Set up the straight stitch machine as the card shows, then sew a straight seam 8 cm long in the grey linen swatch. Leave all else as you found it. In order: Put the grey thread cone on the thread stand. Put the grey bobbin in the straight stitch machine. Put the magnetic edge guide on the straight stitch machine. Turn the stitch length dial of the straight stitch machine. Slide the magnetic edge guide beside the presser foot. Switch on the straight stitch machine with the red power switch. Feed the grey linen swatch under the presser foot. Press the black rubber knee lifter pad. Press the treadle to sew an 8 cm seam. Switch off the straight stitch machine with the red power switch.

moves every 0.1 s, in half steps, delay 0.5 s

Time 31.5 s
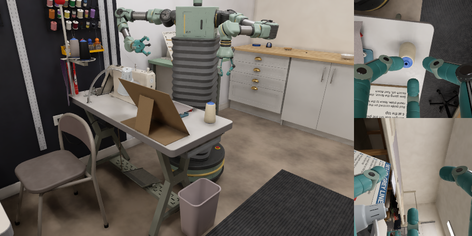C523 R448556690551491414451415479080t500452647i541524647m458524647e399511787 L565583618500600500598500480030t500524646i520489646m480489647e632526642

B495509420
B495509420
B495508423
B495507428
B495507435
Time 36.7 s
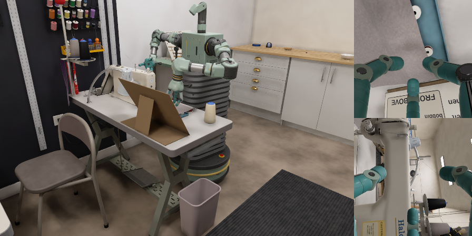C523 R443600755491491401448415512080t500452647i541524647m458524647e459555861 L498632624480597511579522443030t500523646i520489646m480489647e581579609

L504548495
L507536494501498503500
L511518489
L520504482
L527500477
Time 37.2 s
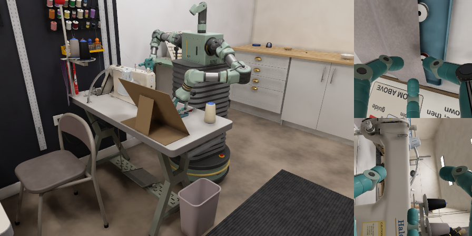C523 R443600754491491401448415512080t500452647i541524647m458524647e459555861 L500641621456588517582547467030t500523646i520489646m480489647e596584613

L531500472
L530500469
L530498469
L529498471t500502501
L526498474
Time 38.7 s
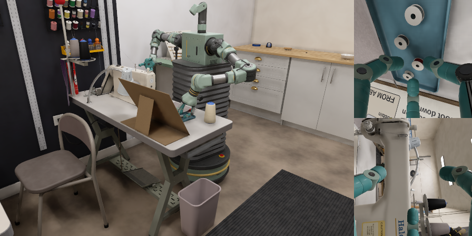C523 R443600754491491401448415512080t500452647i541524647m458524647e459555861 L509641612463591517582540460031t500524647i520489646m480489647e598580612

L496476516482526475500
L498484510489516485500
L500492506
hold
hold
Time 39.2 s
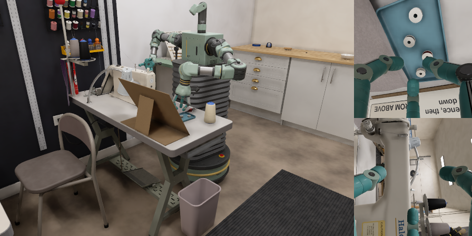C523 R443600754491491401448415512080t500452647i541524647m458524647e459555861 L507633616491599506575511435030t500523646i520489646m480489647e582576608

hold
hold
hold
L501500503
hold
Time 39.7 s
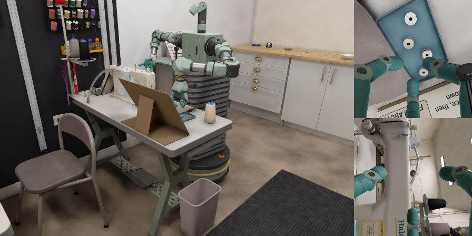C523 R443600755491491401448415512080t500452647i541524647m458524647e459555861 L507631618500600500569500428030t500523646i520489646m480489647e577574608

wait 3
Le494484498
Le495472496
Le493464495
hold
Le499480497
hold
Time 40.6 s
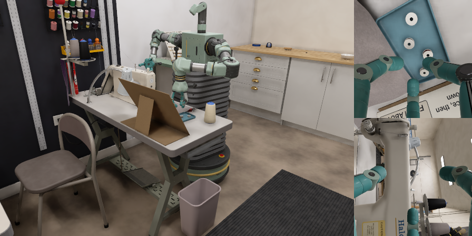C523 R443600754491491401448415512080t500452647i541524647m458524647e459555861 L507632618500600500569500428030t500523646i520489646m480489647e576574608

hold
hold
hold
L507518503
L512540507
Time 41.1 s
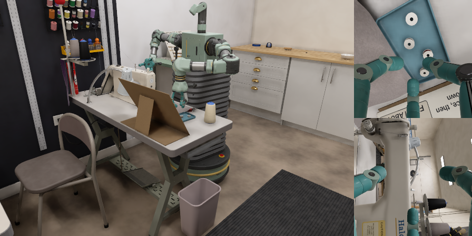C523 R443600754491491401448415512080t500452647i541524647m458524647e459555861 L507631618500600500569500428030t500523646i520489646m480489647e576568607

L519568512498500499500
L518582514
L515576511
L508558506
L504536502
L502522501
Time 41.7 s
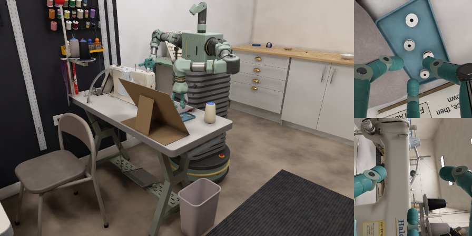C523 R443600755491491401448415512080t500452647i541524647m458524647e459555861 L508635618500600500569500428030t500523646i520489646m480489647e577571607

hold
hold
hold
Lt500497500i497502500m503502500
Lt500496500i496502500m504502500
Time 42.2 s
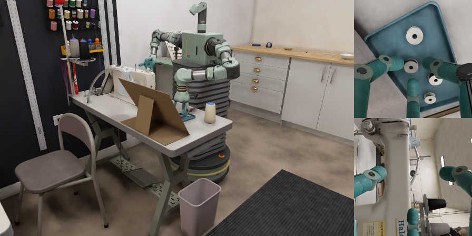C523 R443600754491491401448415512080t500452647i541524647m458524647e459555861 L510648620500600500569499428030t500523646i520489646m480489647e578577608

Lm504502500
Lt500496500i496502500m504502500
L502500501t500499500i498501499m502501499
Lt500496498i494503497m506503497
Lt500494498i492505496m508505496
hold
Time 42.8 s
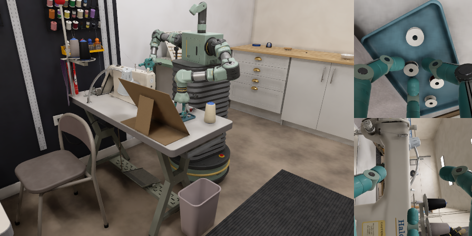C523 R443600755491491401448415512080t500452647i541524647m458524647e459555861 L509649620500600500569500428025t500520646i518490646m482490646e578577608

L502498501
hold
Li494503498
hold
hold
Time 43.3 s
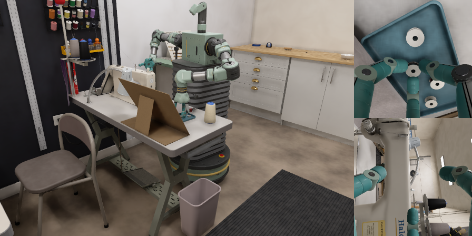C523 R443600754491491401448415512080t500452647i541524647m458524647e459555861 L509649620500600500570499428016t500517645i514492645m486492645e577577608

hold
hold
L502496501
L502490501
L502474501
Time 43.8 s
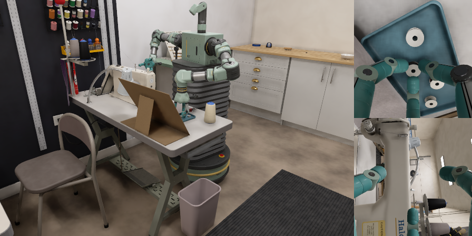C523 R443600755491491401448415512080t500452647i541524647m458524647e459555861 L509649620500600499569499428016t500517646i514492646m486492645e577577608

L502458501
L494440508501500503500
L484432522505500504500
L460444548510500508500
L435466577516500513500
L418486598519500517500e435524505
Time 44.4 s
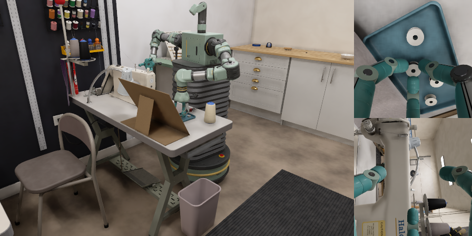C523 R443600754491491401448415512080t500452647i541524647m458524647e459555861 L510646620500600500569500428016t500517646i514492646m486492645e578576608

L412496606520500519500i493503497m505503498
L411498608520500519500
L411498610521500522500
L411498610521500522500
L411498610521500522500
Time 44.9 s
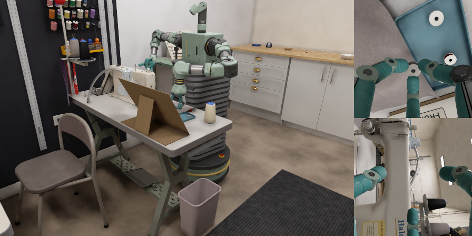C523 R443600755491491401448415512080t500452647i541524647m458524647e459555861 L500637631494600507569509428016t500517646i514492646m486492645e572575608

L411502608522500520500
L413506605522500520500
L424520590515500515500
L439534574509500510500
L457540551504500506500e455532531
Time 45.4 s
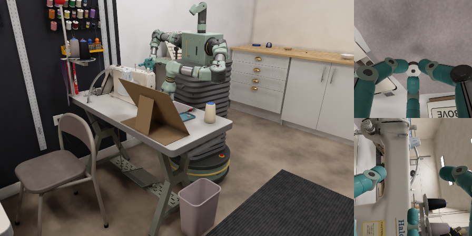C523 R443600755491491401448415512080t500452647i541524647m458524647e459555861 L481637653480596520566529431017t500517646i514492646m486492646e557584612

L471536533e468524524
L484522517
hold
L501502503
hold
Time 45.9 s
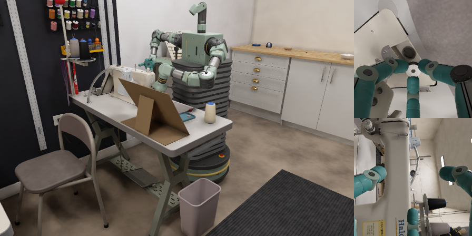C523 R443600755491491401448415512080t500452647i541524647m458524647e459555861 L465642671472591530563541434017t500517646i514492646m486492646e543594619

hold
hold
hold
hold
L503496497
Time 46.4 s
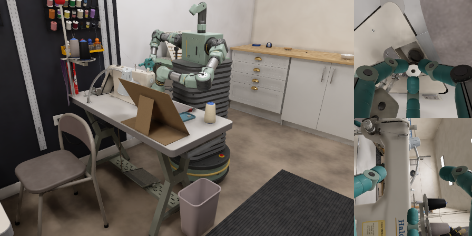C523 R443600755491491401448415512080t500452647i541524647m458524647e459555861 L463645673471591530563542435017t500517646i514492646m486492646e541596621

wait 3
L498508506
L493518512
L492524514
L494522510
hold
L501506503
hold
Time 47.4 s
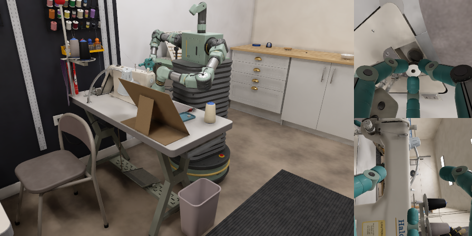C523 R443600755491491401448415512080t500452647i541524647m458524647e459555861 L463646673471591530563542435017t500517646i514492646m486492646e541596621

hold
hold
Lt500497498i495503497m505502498
Lt500499499i498501499m502501499
Lt500501500i501500500m499500500
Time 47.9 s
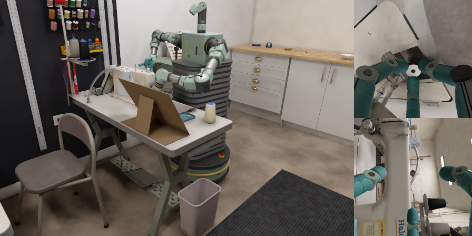C523 R443600755491491401448415512080t500452647i541524647m458524647e459555861 L461649675471591530563542435016t500517646i514492646m486492646e540598623

Lt500502500i502499500m498499500
Lt500504500i503498500m497499500
Li502499500
Lt500504501
hold
Lt500504502
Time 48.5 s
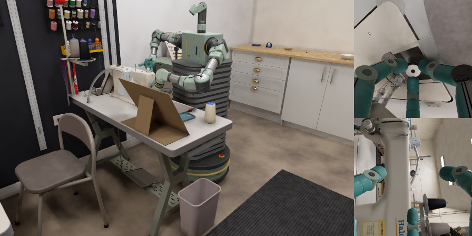C523 R443600755491491401448415512080t500452647i541524647m458524647e459555861 L461649675471591530563542434019t500517646i515491646m485491646e540598623

hold
L503498497t500505502
L507488494
L512476488t500506502
L520466474
L526462459
L531468446t500499500i501499500m499499500
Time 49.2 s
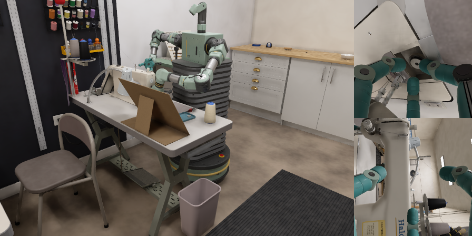C523 R443600755491491401448415512080t500452647i541524647m458524647e459555861 L461649675471591530563542434022t500518645i517490646m483491646e540598623

L532478438i502499500
L529488441
L523492451m499499501
L515494469
hold
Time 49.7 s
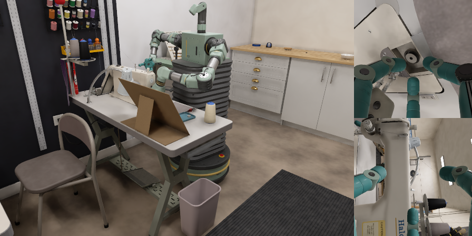C523 R443600755491491401448415512080t500452647i541524647m458524647e459555861 L465644669471591530563542435026t500524647i517490646m482490646e545595619

Li500500501
hold
hold
L511504505
L519510512
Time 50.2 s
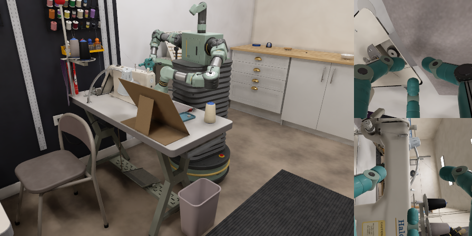C523 R443600755491491401448415512080t500452647i541524647m458524647e459555861 L469642660471591530563542435028t500522647i519489646m481489647e551592616

L531520519
L535524525
L524524525
L507520525
L487512525
L477506529
L472502532
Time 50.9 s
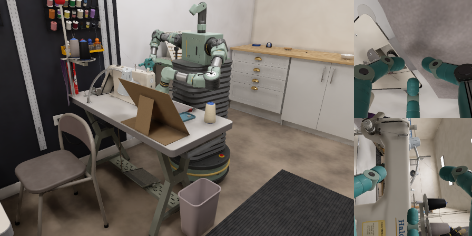C523 R443600755491491401448415512080t500452647i541524647m458524647e459555861 L472645662471591530563542434028t500522647i519489647m481489647e554594616

L469500533
L468500534
L471500533t500502501
L475500529
L482500523t500503501
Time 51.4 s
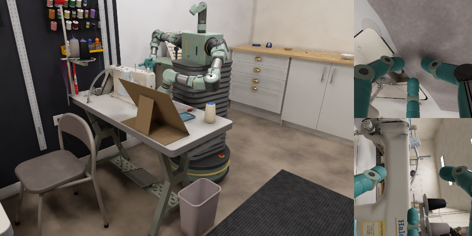C523 R443600755491491401448415512080t500452647i541524647m458524647e459555861 L471648668471591530563542434027t500521646i519489647m481489647e550597618

L489500515
hold
Lt500503501
hold
hold
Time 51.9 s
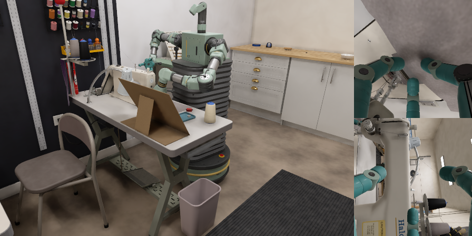C523 R443600755491491401448415512080t500452647i541524647m458524647e459555861 L465648674471591530563542435027t500521646i519489647m481489647e543598622

L511486489e508488490
L523470475e522476479
L543456449502500501500t500502501e550464464
L560452423t500499500
L571462402
L576474391
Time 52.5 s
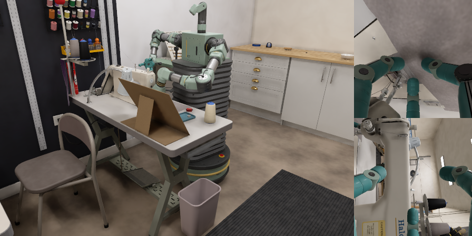C523 R443600755491491401448415512080t500452647i541524647m458524647e459555861 L464648675471591530563542434028t500522646i519489647m481489647e542598622

L576484386
L576488386
L576488384
L576488384
L576490384
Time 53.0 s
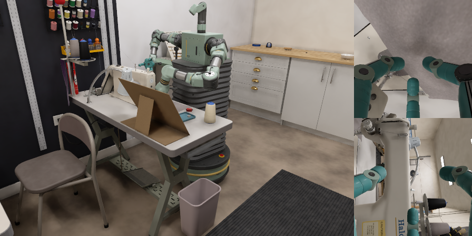C523 R443600755491491401448415512080t500452647i541524647m458524647e459555861 L474641662471591530563542435028t500523647i519489647m481489647e557591614

L574494390
L558508412
L541526437
L523544466
L510548487
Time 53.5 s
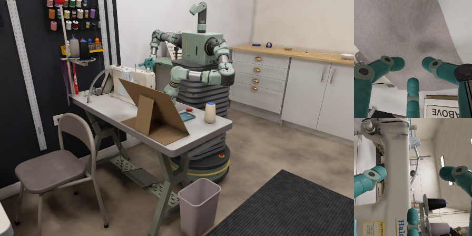C523 R443600755491491401448415512080t500452647i541524647m458524647e459555861 L489638639471591531563542435028t500523647i519489647m481489647e578584610

L498536504
L490518513
L479504524
L474500532
L474498532
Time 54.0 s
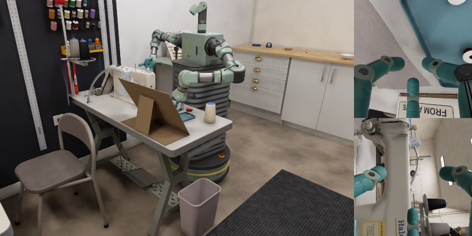C523 R443600754491491401448415512080t500452647i541524647m458524647e459555861 L499643624471590531563543435028t500523647i519489647m481489647e586583610

L478498528
L487496516
hold
hold
hold
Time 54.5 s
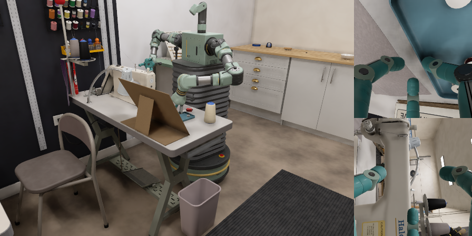C523 R443600754491491401448415512080t500452647i541524647m458524647e459555861 L495646628471591531563542435028t500523647i519489647m481489647e582585611

hold
hold
L500498500
Le494494498
hold
L502498501
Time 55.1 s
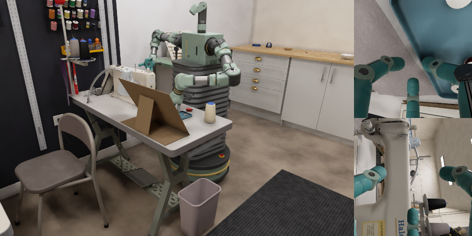C523 R443600754491491401448415512080t500452647i541524647m458524647e459555861 L493646630471591531563542435028t500523647i519489647m481489647e580586611

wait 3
L510476496498500499500t500507500i507496500m493496500
L518454492493504495500t500515500i514492500m487492500
L526432504475518483500
L529424523457536469500
L532428537444550462500
L535438541444560464500
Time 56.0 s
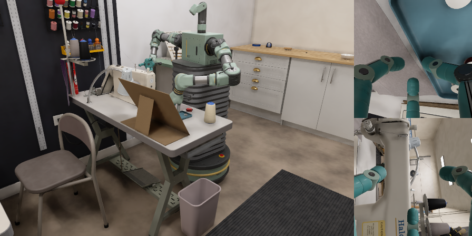C523 R443600754491491401448415512080t500452647i541524647m458524647e459555861 L493646631471591531563542435028t500523647i519489647m481489647e580585610

L537454535458574476500
L538470529477586488500
L538484522492594494500
L539494521498598499500
L539498521500600500500
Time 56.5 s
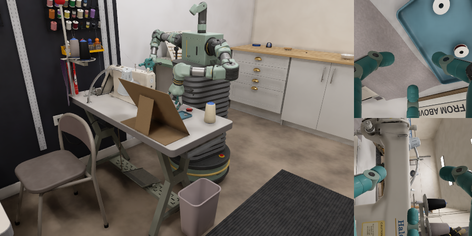C523 R443600754491491401448415512080t500452647i541524647m458524647e459555861 L498634633490599513553516417058t500537647i532481647m468481647e571573608

L539498521500600500500
L538498522500600500500
L540496523500600500500
L542498524500600500500e520476498
L544498525500600500500
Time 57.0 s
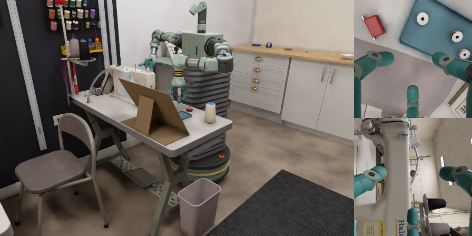C523 R443600755491491401448415512080t500452647i541524647m458524647e459555861 L506629638500600500495500400059t500538647i533481647m468481647e569566607

L544498525500600500500
L544502525501598498500
L541514521501592498500
L534530518501580498500
L523544512502558501500
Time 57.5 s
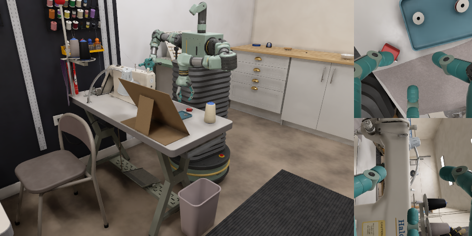C523 R443600755491491401448415512080t500452647i541524647m458524647e459555861 L514629643500600500431500428059t500538647i533481647m468481647e574562606

L513548505502536501500
L507536503
hold
L502504501500502500500
hold
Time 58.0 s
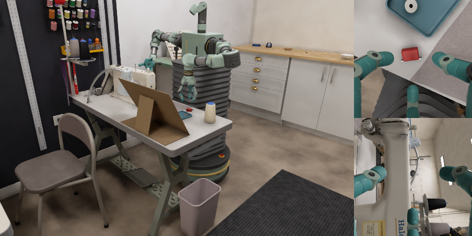C523 R443600755491491401448415512080t500452647i541524647m458524647e459555861 L521632647500600500401500484059t500538647i533481647m468481647e577562606

hold
hold
L502512501
L499528502
L498546504
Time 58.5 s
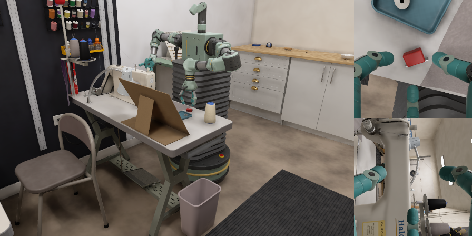C523 R443600755491491401448415512080t500452647i541524647m458524647e459555861 L522638648500600500400500496059t500538647i533481647m468481647e577564607

L498554504500498500500
L501548503
L501534503
L502518501
hold
hold
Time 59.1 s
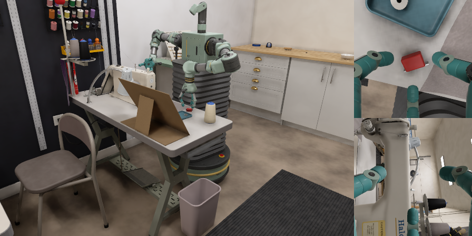C523 R443600755491491401448415512080t500452647i541524647m458524647e459555861 L522644648501600500400501495059t500538647i533481647m468481647e575568607

hold
hold
L502498501499506502500t500491500i492505500m508505500
L502498501499512502500t500487500i489506500m511507500
Lt500487500i489507500m511507500
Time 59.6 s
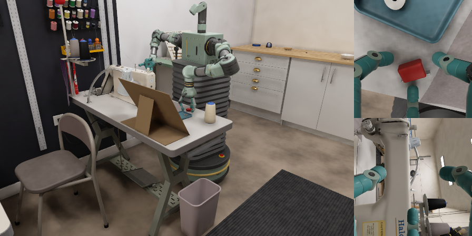C523 R443600755491491401448415512080t500452647i541524647m458524647e459555861 L522649648501600500400501495059t500538647i533481647m468481647e575570607

Lt500488499i489506499m511506499
Lt500495499i494503498m506503498
L502494501t500496500i497502500m501501500
L502472501500502500500t500497499i496502498m504503498
L499446502500508500500t500494498i492505497m508505497e494466498
L487424505500528500500t500492496i488506494m513507494e483446495
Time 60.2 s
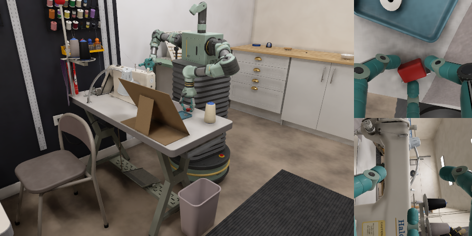C523 R443600755491491401448415512080t500452647i541524647m458524647e459555861 L522649648500600500400500500032t500523647i521488647m479488647e575570607

L475418509500548500500i489506495e467440497
L462432514500574500500
L451450519500590500500i490505496
L449470524501602498500m512505495
L449480529500606500500
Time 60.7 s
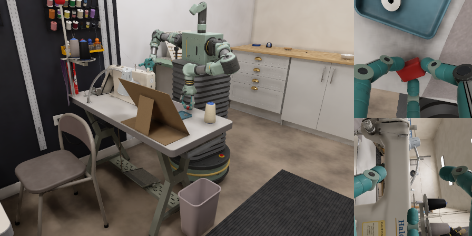C523 R443600754491491401448415512080t500452647i541524647m458524647e459555861 L521643649500600500400500505026t500520646i519490646m481490646e574566607

L456486534500608500500
L462488538500608500500
L468490541500606500500
L471492544502606501500
L472494547502606501500
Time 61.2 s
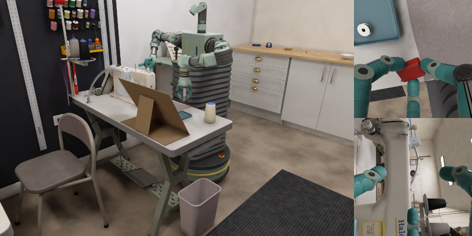C523 R443600755491491401448415512080t500452647i541524647m458524647e459555861 L511633652500600500421500561026t500520646i519490646m481489646e562557607

L474494548502608501500
L474494548502608501500i489504496
L474494546500604500500e434466529
L479496541500590500500
L482496532499570502500
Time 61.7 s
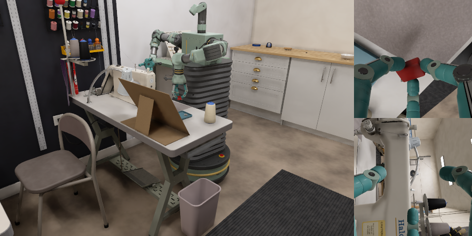C523 R443600755491491401448415512080t500452647i541524647m458524647e459555861 L504631661500600500484500599026t500520646i519490646m481489646e548551610

L492496518502544501500
L496496509
hold
L502498501500502500500
hold
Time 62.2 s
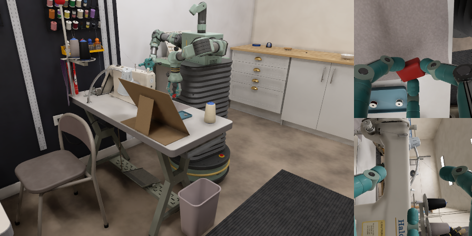C523 R443600755491491401448415512080t500452647i541524647m458524647e459555861 L498631670501600500551500586026t500519646i519489646m481489646e535545616

hold
R488508508504510502500t500508500i493496500m507496500 L494500519497504501500
R470520516507522503500t500512500i490494500m511494500 L485504541496508505500
R443538528512538503500t500512500i490494500 L468508576493516506500
R422550537516550504500t500512500i489494500m511494500 L457512599491522507500
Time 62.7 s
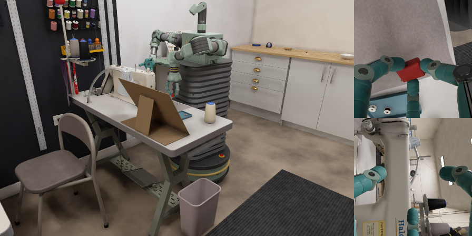C523 R443600755491491401448415512080t500452647i541524647m458524647e459555861 L498631671500600500559499581026t500519646i519489646m481489646e534545617

R409560542518558503500t500502499i498499499m503499499 L447514617490526509500t500494498i489503495
R405564545520562504500t500507498i491495497m510494497 L447516623489526511500
R405564545520564504500t500505500i496497500m505497500 L447516623489526511500
R408562544520562504500t500503501i497498501m503498501 L447516623489526511500
R419554538518554503500t500502501i499499501m500500501 L439516620490526509500
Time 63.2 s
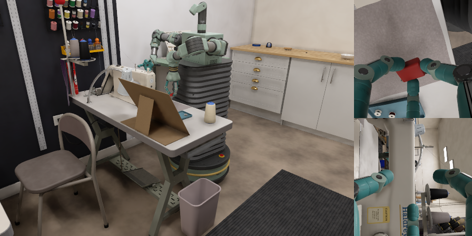C523 R434605758475496403452414516056t500465647i531518647m469518647e459556861 L493632680498600497565504576026t500519646i519489646m481489646e522546624

R436542528514542502500t500505499i493496498m507496498 L433516615491522507500
R463524517508528501500t500501500i499500500m501499500 L421516606493516506500
L411518593498508504500
R497500503502506501500m497502501 L400520573
L399524549
